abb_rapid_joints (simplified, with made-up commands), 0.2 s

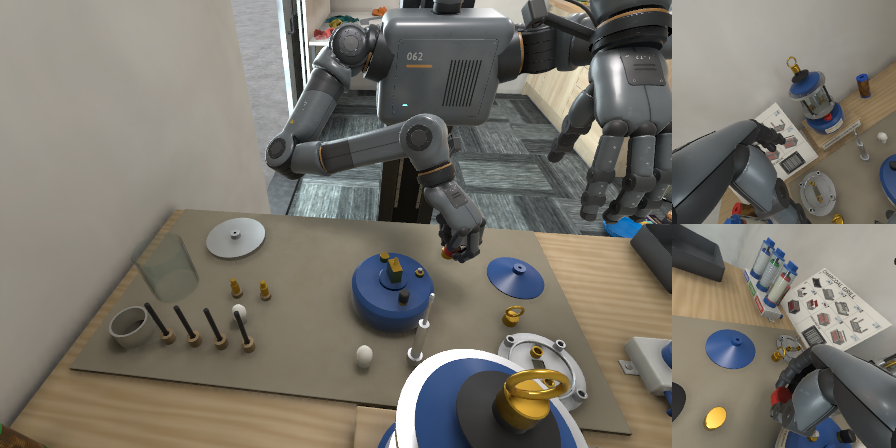R joints 34 36 -46 128 34 -82 34, 485 7 104, 0 1 -100, 78 63 1, 19, tips 17 29 123, 25 64 125, 6 65 124, -14 43 56. L joints 94 60 -60 89 -104 85 -130, 601 79 339, 0 0 -100, -100 0 0, 96, tips 17 13 122, 29 -106 123, 6 -107 125, -18 -107 121. Torso joints 651. Base. Camera 952 -176 562, -75 -7 -66, -8 100 -2
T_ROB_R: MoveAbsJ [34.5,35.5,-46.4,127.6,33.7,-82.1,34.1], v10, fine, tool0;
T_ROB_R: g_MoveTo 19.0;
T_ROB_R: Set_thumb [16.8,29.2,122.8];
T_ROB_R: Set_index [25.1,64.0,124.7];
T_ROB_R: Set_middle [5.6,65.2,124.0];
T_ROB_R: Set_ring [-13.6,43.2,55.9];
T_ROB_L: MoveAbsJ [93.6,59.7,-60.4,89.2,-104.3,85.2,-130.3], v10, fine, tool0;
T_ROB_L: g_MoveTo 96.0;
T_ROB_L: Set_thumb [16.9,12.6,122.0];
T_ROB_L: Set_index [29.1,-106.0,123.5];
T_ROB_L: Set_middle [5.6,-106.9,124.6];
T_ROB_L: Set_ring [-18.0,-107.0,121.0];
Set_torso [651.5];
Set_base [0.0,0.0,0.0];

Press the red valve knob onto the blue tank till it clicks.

T_ROB_R: MoveAbsJ [34.0,38.0,-42.0,126.8,34.3,-84.1,36.1], v300, fine, tool0;
T_ROB_R: g_MoveTo 4.0;
T_ROB_R: Set_thumb [21.8,64.2,106.8];
T_ROB_R: Set_index [23.0,43.9,117.6];
T_ROB_R: Set_middle [5.6,46.2,116.0];
T_ROB_R: Set_ring [-13.6,43.2,55.6];
